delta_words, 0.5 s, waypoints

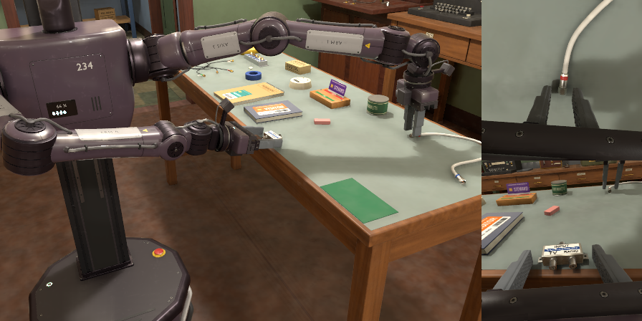R 60 496 1061, 85 23 48, 49 0 -87, 80. L 438 485 1072, 6 100 2, 25 1 -97, 28. Camera 1312, -1 47 88, 100 2 0

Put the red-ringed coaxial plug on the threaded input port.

R right 4 down 1 away 2 tipaway 0 L right 1 down 14 tipaway 0
